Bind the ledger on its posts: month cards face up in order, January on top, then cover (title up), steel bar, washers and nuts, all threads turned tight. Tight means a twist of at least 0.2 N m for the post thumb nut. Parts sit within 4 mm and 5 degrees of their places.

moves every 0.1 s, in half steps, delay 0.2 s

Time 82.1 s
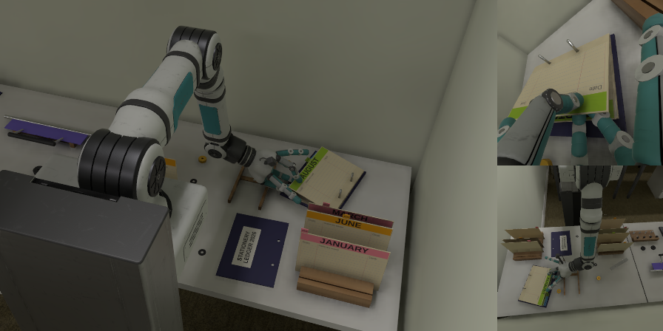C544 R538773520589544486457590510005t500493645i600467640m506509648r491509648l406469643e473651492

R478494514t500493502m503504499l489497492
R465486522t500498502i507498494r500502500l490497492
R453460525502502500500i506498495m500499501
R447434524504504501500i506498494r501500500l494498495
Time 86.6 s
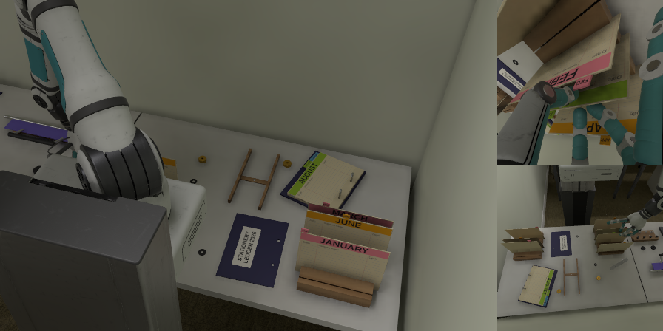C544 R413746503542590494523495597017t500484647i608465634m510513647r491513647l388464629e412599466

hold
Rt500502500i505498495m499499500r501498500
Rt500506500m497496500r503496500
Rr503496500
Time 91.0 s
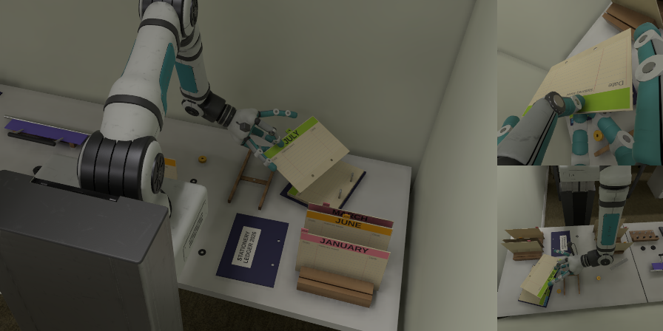C544 R527745525590540482466589529000t500496645i592470644m506507647r495507648l411471645e464631491

R548558499485484494500
R535556491493492497500
R521542489
R511526490
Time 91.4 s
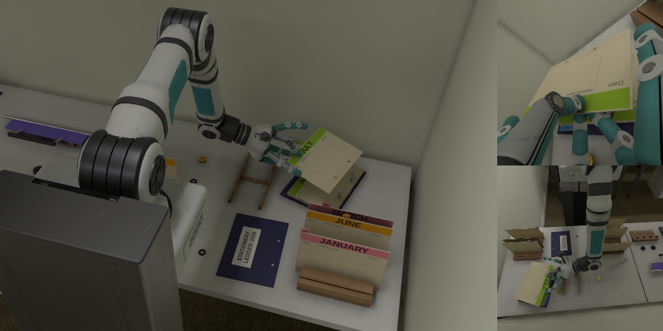C544 R539757526594533488468594510000t500496645i592470644m506507647r495507648l411471645e471645492

R505510495500498500500
R501502496500498500500
hold
hold
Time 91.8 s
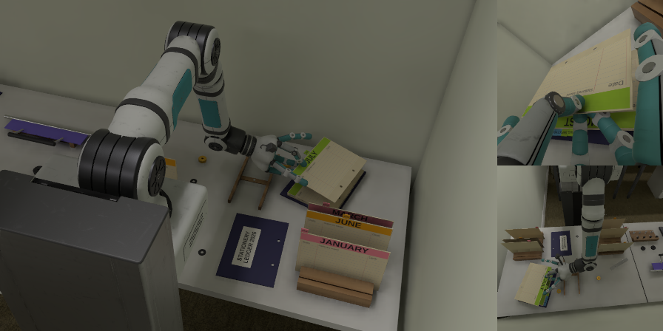C544 R541762525594532489468594509000t500496645i592470644m506507647r495507648l411471645e472648492

R500502500504498499500
R500506502506496497500
R500512500
R500516498502500498500
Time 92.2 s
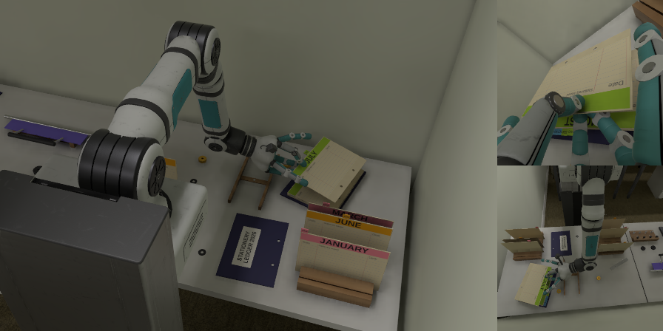C544 R541763525594532491469594510000t500496645i592470644m506507647r495507648l411471645e472649492

R500518498
R502518498
R502524498500500502500
R503530495503500506500
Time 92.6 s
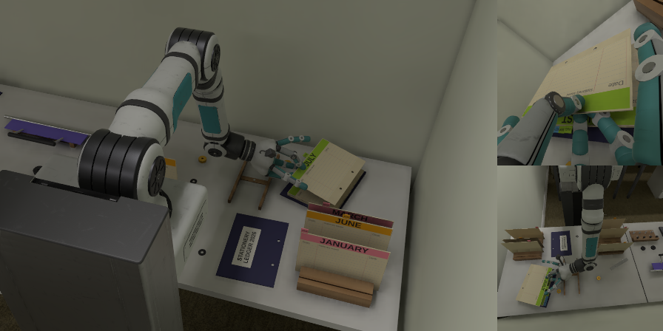C544 R541766525595531492470595511000t500496645i592470644m506507647r495507648l411471645e472654492

R503520495505500507500
R503506495507500509500
hold
hold
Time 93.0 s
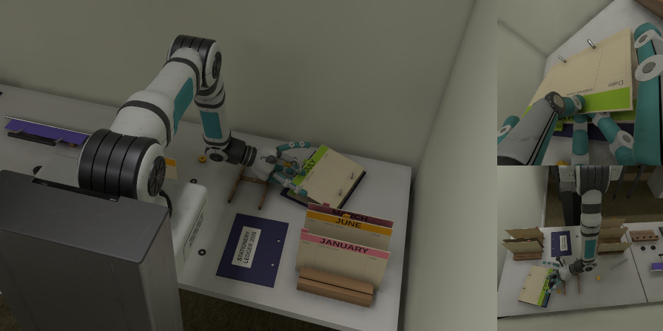C544 R542772525593535492466593514000t500496645i592470644m506507647r495507648l411471645e473655491

hold
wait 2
Rt500516489m489486489r511485488
R500500498t500499500m500499500r500499500
Rm501500500r500501500
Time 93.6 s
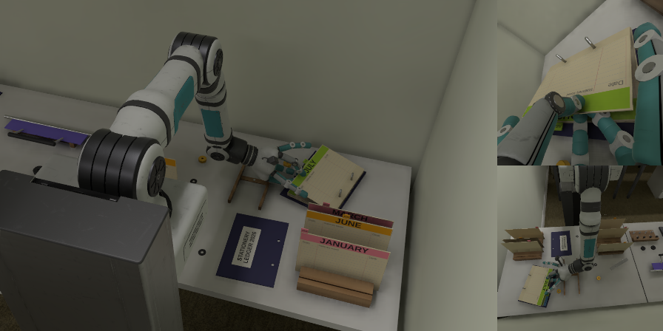C544 R542772525593537493465592515000t500496645i592470644m506507647r495507648l411471645e473654491

Rm500500499r500500499
R500498500t500500499m500500499r500500499
R498498500500500502500m500500499r500500499
R494498503t500495500i501500499m502503499r498503499l498500499
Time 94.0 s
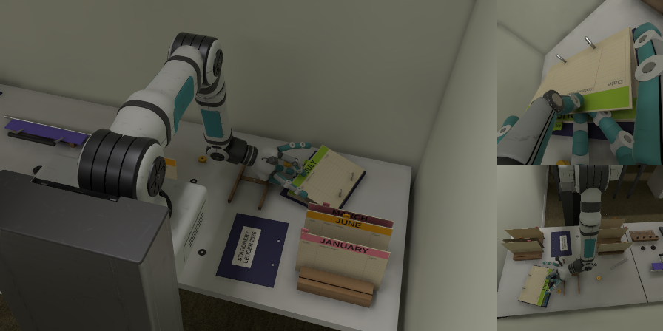C544 R542772525593536493465592515004t500494645i592470644m507509648r494509649l411471645e473655491

R487498506t500490501i511497493m502504499r497504499l488496493
R474494514t500490501i515495490r497503499l485495491
R463484520t500494501m501502500r498502499l484495490
R457454521502502502500i511496491l487496490
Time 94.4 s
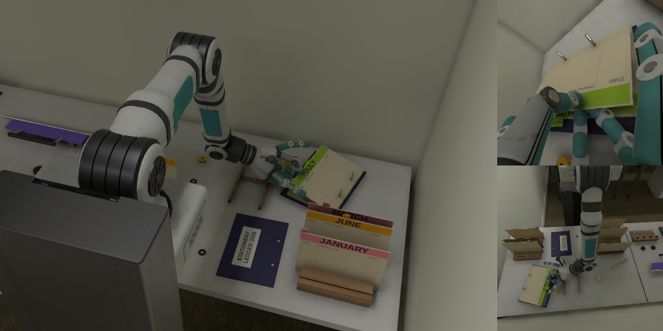C544 R539772526593537493464592515012t500487646i597469641m509512647r492512648l405469642e471654492

R461428512509508503500l491497493
R480434487517516505500i505498495
R502454461522522509500i503499497
R516466449526524510500l496499496
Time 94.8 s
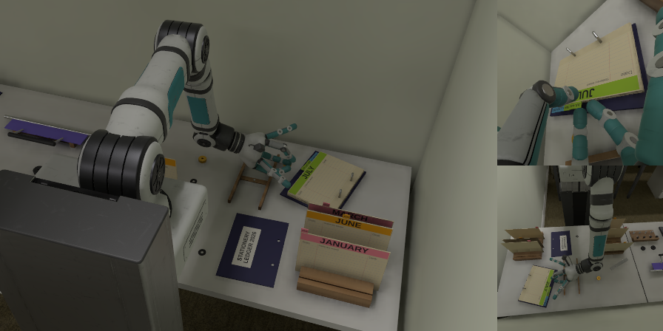C544 R531761530592539491464591521017t500483646i610464631m510513647r490513647l391465633e466642493

R518470447528526512500l497499497
R518472445526526512500
R518472447526526510500l497499497
R518472445526526510500
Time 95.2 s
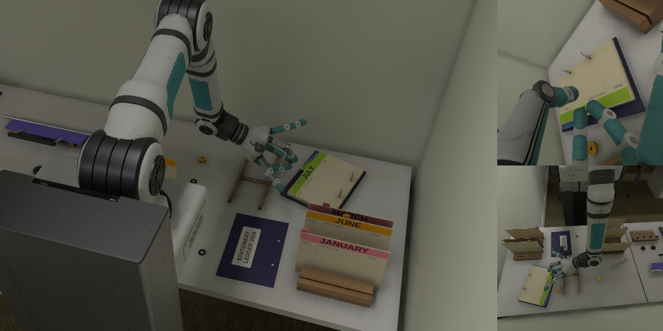C544 R533754519586549484462581545017t500483646i612463629m510513647r490513647l389464631e470628489

R518472445526526510500
R518472447526526510500
R518472447526526510500
R518472445528526510500
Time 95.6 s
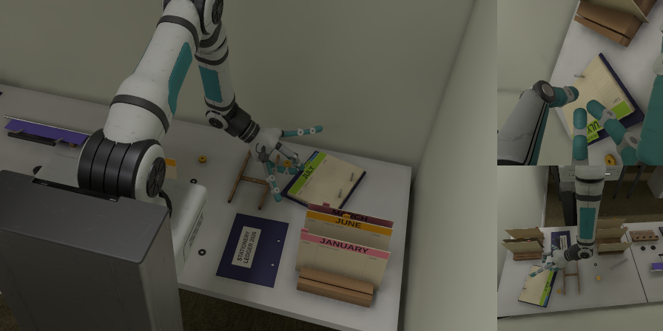C544 R537748507578559479468567567017t500483646i612463629m510513647r490513647l389464630e476616482

R518472445528526510500
R518472445526524512500
R518472445526524512500
R518472445526526510500
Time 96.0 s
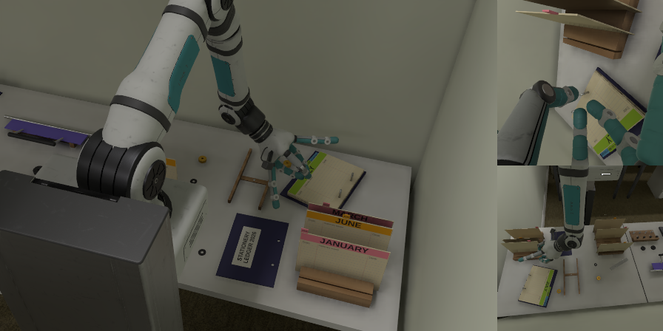C544 R540743496569569478478549584017t500483646i612463629m510513647r490513647l388464630e482604472

R518472445526526510500
R516472445526526510500
R516474445526524510500
R518474445526524510500
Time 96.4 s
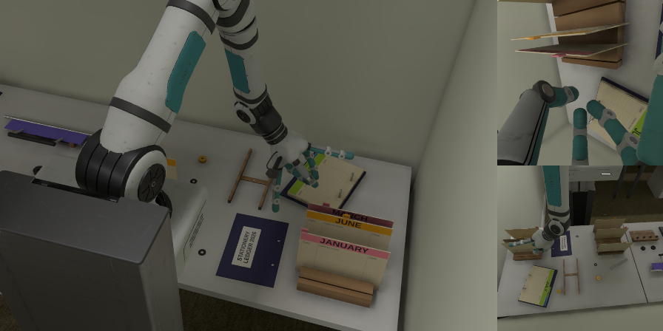C544 R544737484558579481492529595017t500483646i612463629m510513647r490513647l388464630e486593460

R518472445526526510500
R518472445528526512500
R516478445526524510500
R513506453522520509500
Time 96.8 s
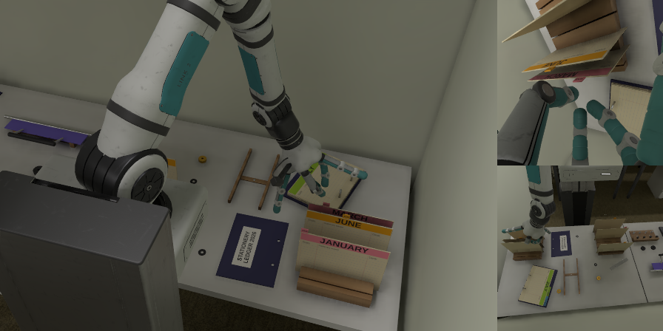C544 R547732472549586487510509599017t500483646i612463629m510513647r490513647l388464630e488584446

R509532466515514506500
R505538483509508503500
R501530496
R498516498
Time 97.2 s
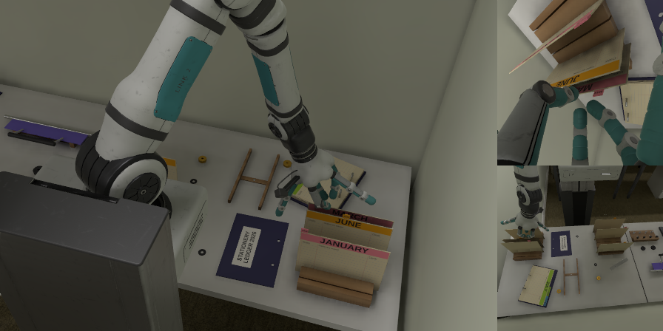C544 R550735464542590494523496597017t500483646i612463629m510513647r490513647l388464630e493585442

R498504498
hold
hold
R500508498
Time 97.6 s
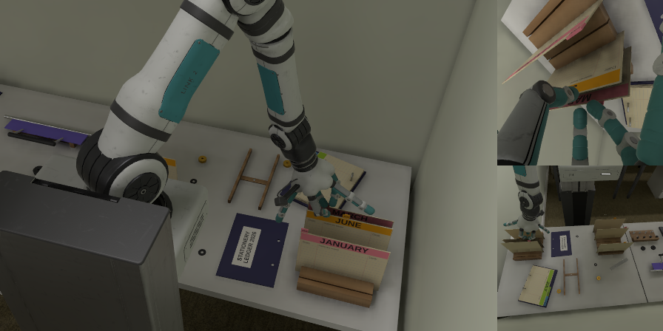C544 R550738464542591495523495597017t500483646i612463629m510513647r490513647l388464630e495586443

R500518498
R500528498
R500534500
R498528498
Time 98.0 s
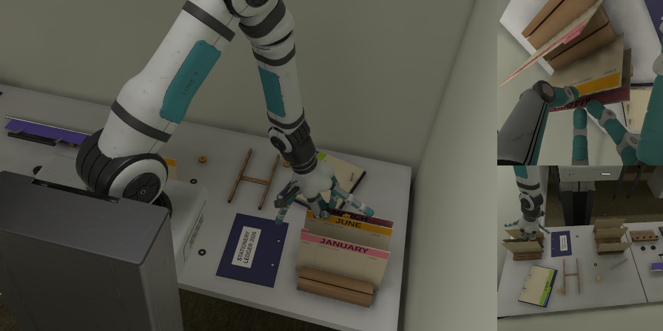C544 R550741464542591495523495597017t500483646i612463629m510513647r490513647l388464630e497589445

R498516498
R500506498500500500500
hold
hold
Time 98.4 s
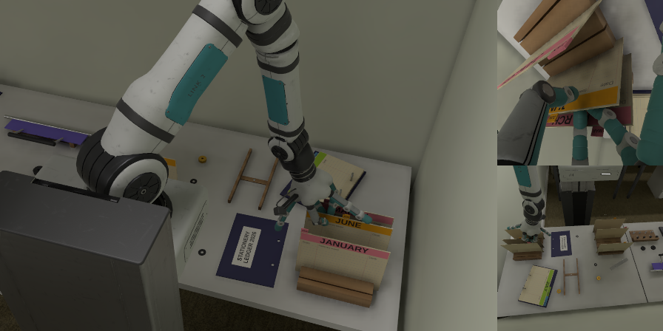C544 R550746464542591495523495597017t500483646i612463629m510513647r490513647l388464630e500593447

Rt500501500m498498499r501498500l499500499
Rt500504500m497495499r503496500
Rm497495500r503496500
Rt500504500m497496500r503496500
Rt500504500m497496500r503495500
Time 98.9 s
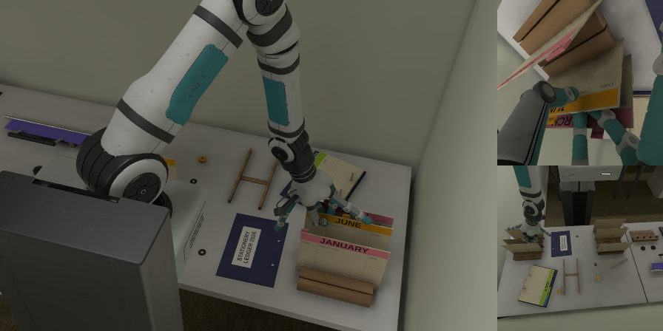C544 R550747464542591494523495597012t500486646i612463629m508511647r492511647l389464631e500593447

Rt500504500m496495500r504495499
Rt500504500m495495502r505494501
Rt500505500m495495501r505495501
Rt500506496i500500501m494493494r507493496
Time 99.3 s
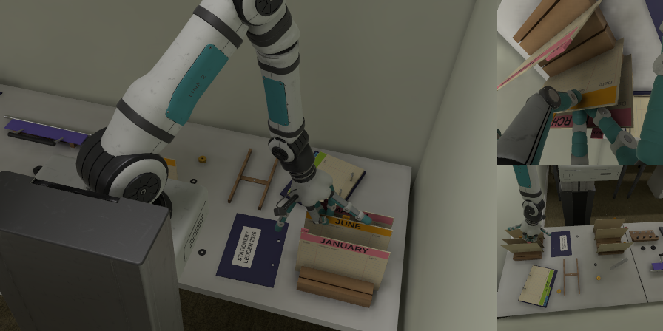C544 R550747464542591494523495597004t500490647i612463629m506507648r493507648l390464632e500593447

Rt500518487i497501503m487484483r513484484l501500500
Rt500528476i494502505m481476473r519477473l503501503
Rt500529474i494502505m480475472r520476472l506502505
Rt500528476i494502505m480475474l505502504
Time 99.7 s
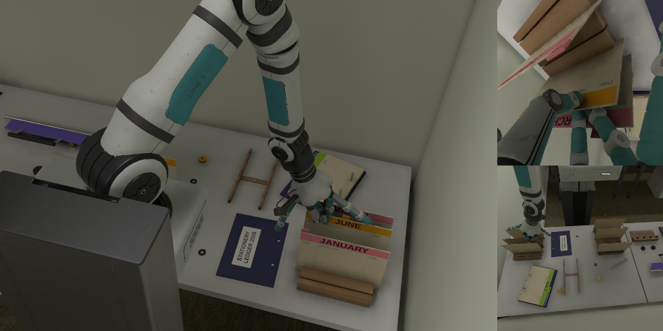C544 R550747464542591494523495597000t500493645i611464631m506505648r494505648l391465633e500593447

R498498498t500527477i494502505r519475475l505502504
R498496498i494502505l505501504
R498486498i494502504l505501503
R498470498i494502504l502501502
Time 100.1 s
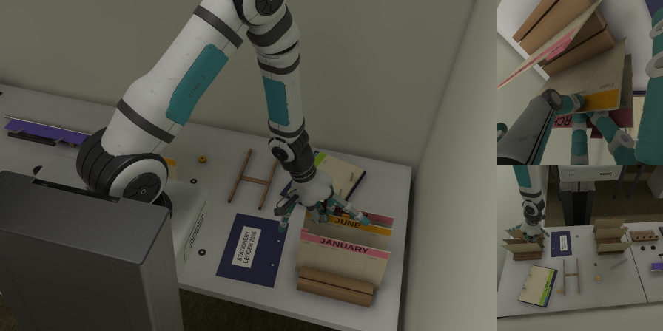C544 R550747464542591495523495597000t500494644i604466637m505505647r495505647l397467638e500593447

R496442499i494502504
R490416500i493502504
R484402500
R480396503
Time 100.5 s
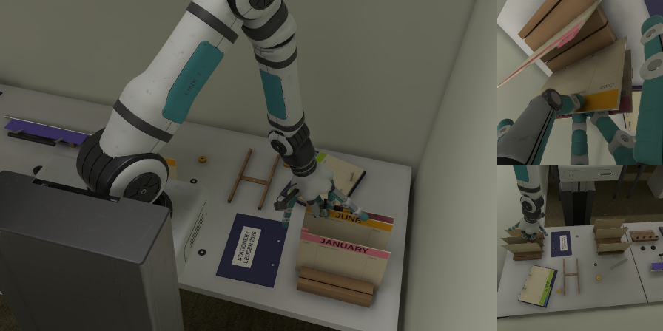C544 R549737464542591495523495597000t500494644i597468641m505505647r495505647l403469642e492584442

R481392505t500526478i497501501r519475474
R481394507498498500500
R480406513490492498500i497501501
R481424523481486495500
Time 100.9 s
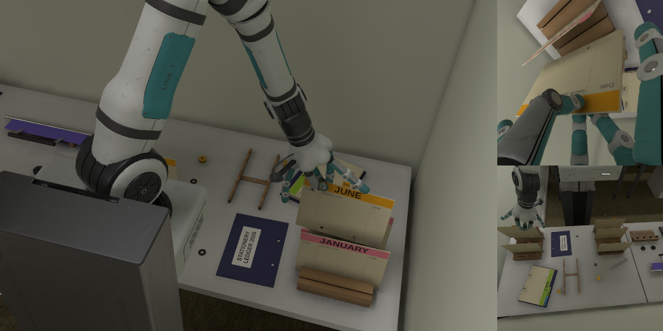C544 R545714465542590495523495597000t500495644i591470644m505505647r495506647l402469641e475571429

R488454530476480491500
R493484531472478490500
R495500533472476490500
R497506533472476490500
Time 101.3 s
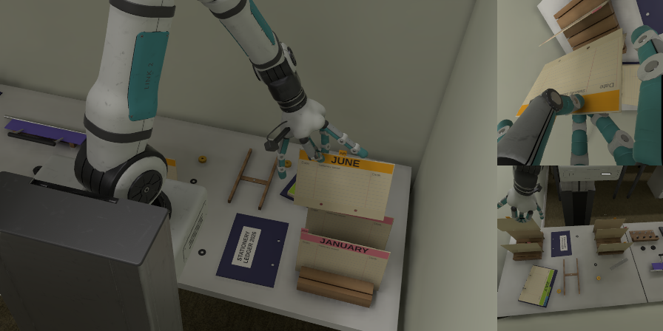C544 R542701470548587488511508599000t500495644i589471645m505505647r495506647l402469641e469569429

R497508531472476490500
R494508529472476490500
R494506529474476490500
R496508529474476490500
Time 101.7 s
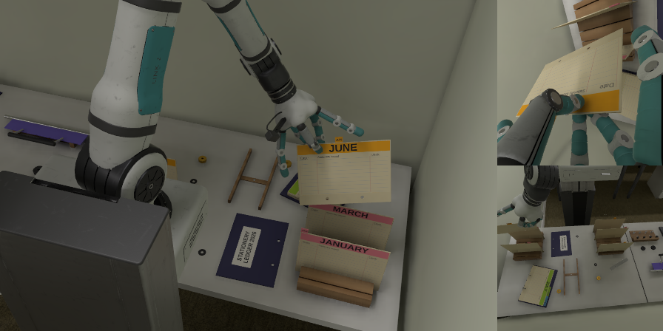C544 R541702477557579479494530595000t500495644i589471645m505505647r495506647l402469641e470573439

R496510529472476488500
R495512531472476488500
R495516533472476490500
R495520533474476490500
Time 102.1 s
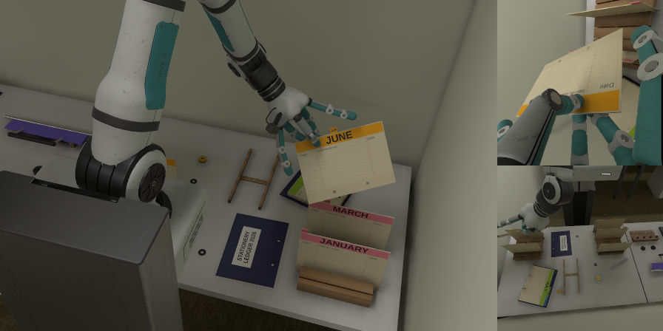C544 R540704484567569474481550584000t500495644i589471645m505505647r495506647l402469641e471578449

R495524533474476490500
R494530537472476490500
R494540539472474490500
R494546541474474490500t500526479m480475475r520474474
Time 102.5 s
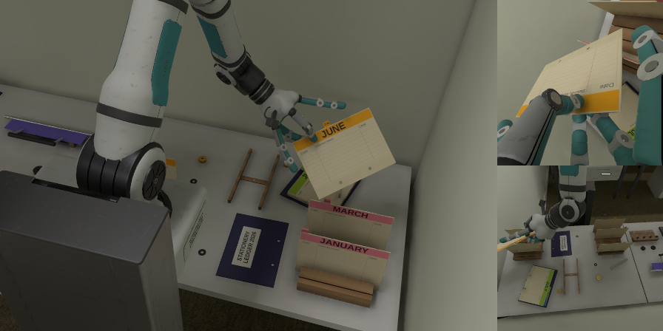C544 R539708492577559474471568568000t500495644i589471645m505505647r495506647l402469641e471586461

R493556546474476490500
R492568552472476490500
R492580554474478490500
R492586554476478491500
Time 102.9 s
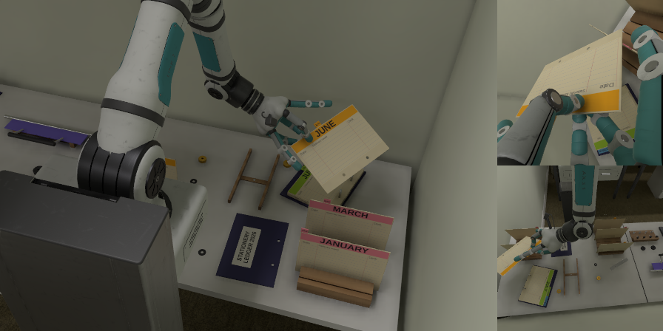C544 R538720503585547478466582545000t500495644i589471645m505505647r495506647l402469641e471602475

R494590554479478493500
R494590554481480493500
R495590549481482493500
R498588543483482493500
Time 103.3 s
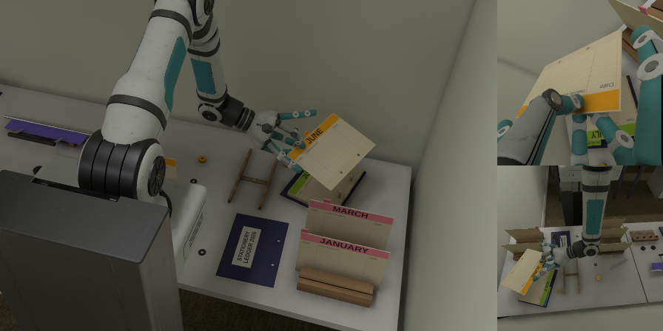C544 R537739516591538484466591524000t500495644i589471645m505506648r495506647l402469641e470625488

R509576519489488496500
R520560497496494499500
R521540489
R513524492
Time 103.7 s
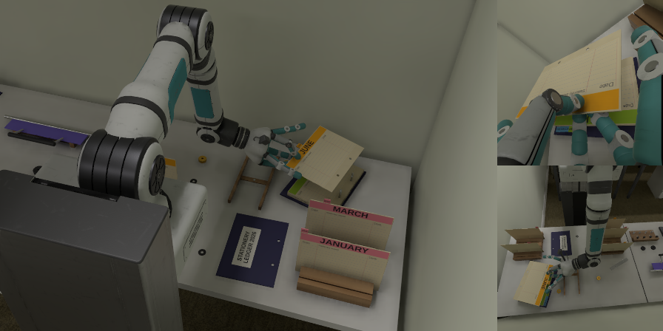C544 R537757523594533489468594510000t500495644i589471645m505506648r495506647l402469641e470644492

R505510495
hold
Rt500525479m479475474r520474472
hold
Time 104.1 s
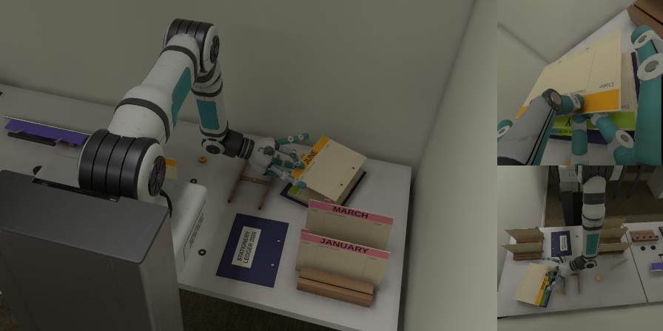C544 R540762522594533490468594509000t500495644i589471645m505506648r495506647l402469641e472647492

hold
R502502502503500504500
R503506504505500507500
R502510502
R502516498
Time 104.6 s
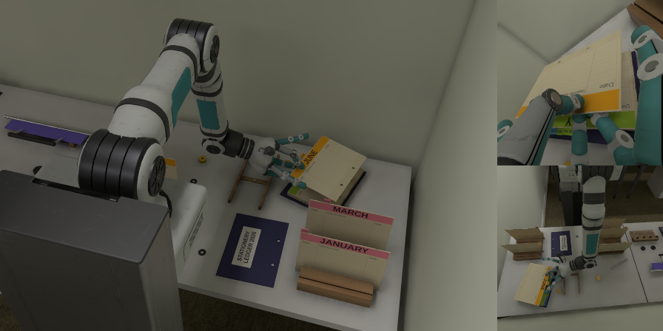C544 R540763523593535490466594510000t500495644i589471645m505505647r495506647l402469641e472646492

R502518498
R502518498
R502524498500500502500
R501528496503500504500
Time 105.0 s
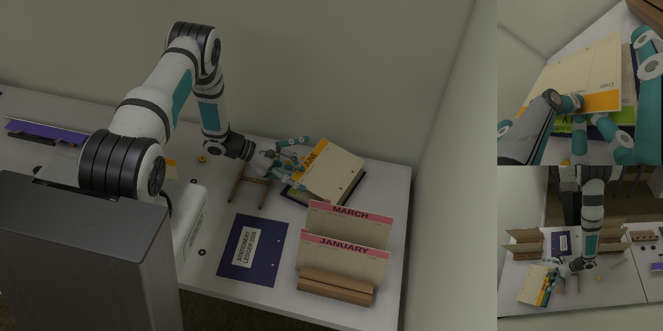C544 R540767523593536491465593511000t500495644i589471645m505505647r495506647l402469641e472650492

R503518495505500505500
R504504497505500507500
R502498498503500508500
hold
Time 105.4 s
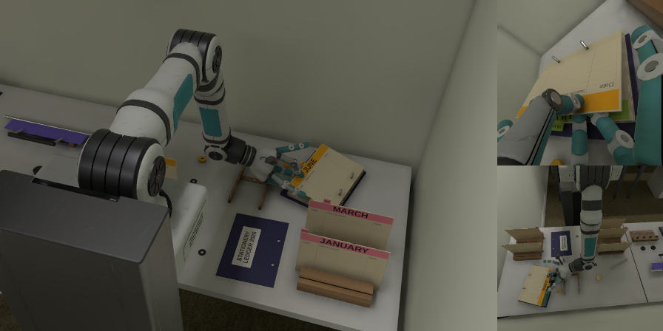C544 R541771523592539491462592513000t500495644i589471645m505505647r495506647l402469641e473652491

hold
hold
R500500498t500514491m488487489r512486488l499499499
R500502498t500501500m500499500r500499500l499500500
